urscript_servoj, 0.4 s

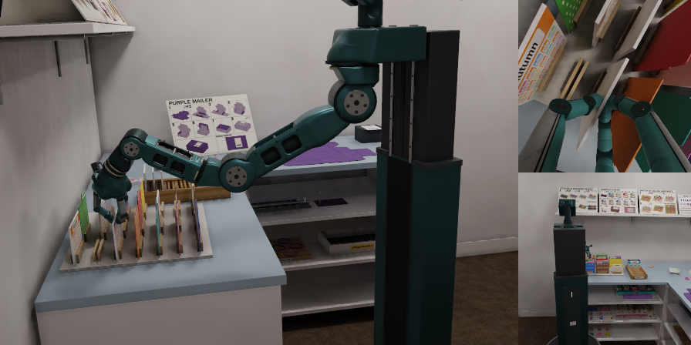R joints 18 54 62 -11 -74 165, 655 -258 111, -7 -34 -94, -98 20 0, 0, tips 0 -12 152, 5 3 152, -6 3 150. Torso joints 579. Base. Camera 779 1211 603, -33 -91 -26, -93 35 -4
servoj([0.3083, 0.9454, 1.0905, -0.1998, -1.2910, 2.8815])
rq_move(255)
set_thumb([0.000, -0.012, 0.152])
set_index([0.005, 0.003, 0.152])
set_middle([-0.006, 0.003, 0.150])
set_torso([0.579])
set_base([0.000, 0.000, 0.0000])

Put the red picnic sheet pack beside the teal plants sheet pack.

servoj([0.3083, 0.9768, 1.1180, -0.1970, -1.3485, 2.8695])
rq_move(206)
set_thumb([0.000, 0.014, 0.135])
set_index([-0.025, -0.014, 0.123])
set_middle([0.022, -0.013, 0.125])
